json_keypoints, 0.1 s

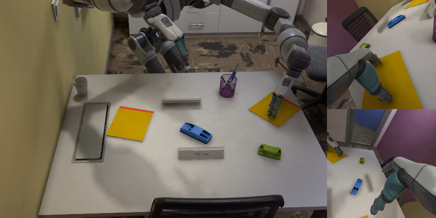R 564 -610 424, 0 0 -100, 100 0 0, 119, tips 21 -14 152, 30 130 154, 6 130 155. L 848 -122 23, 0 -2 -100, -17 98 -2, 112, tips 23 8 153, 30 -124 155, 6 -124 154. Camera 1317 -1466 1148, -51 55 -66, 73 68 0
{"right": {"points": [563.6, -610.4, 544.0, 494.3, -610.3, 423.9, 633.3, -610.3, 424.1], "thumb": [21.3, -13.6, 151.9], "index": [30.0, 129.6, 153.6], "middle": [5.7, 130.2, 154.5]}, "left": {"points": [847.4, -118.8, 143.3, 836.3, -56.8, 21.7, 858.9, -186.6, 24.9], "thumb": [22.5, 8.1, 152.9], "index": [29.9, -124.3, 154.5], "middle": [6.0, -124.0, 154.3]}}

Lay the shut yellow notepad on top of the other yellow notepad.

{"right": {"points": [564.7, -610.6, 543.6, 495.2, -610.6, 423.6, 634.2, -610.6, 423.6]}, "left": {"points": [867.4, -73.3, 139.3, 856.3, -12.0, 17.1, 878.9, -142.6, 21.5], "thumb": [20.3, 9.0, 152.4], "index": [29.9, -124.2, 154.6], "middle": [5.9, -123.9, 154.4]}}
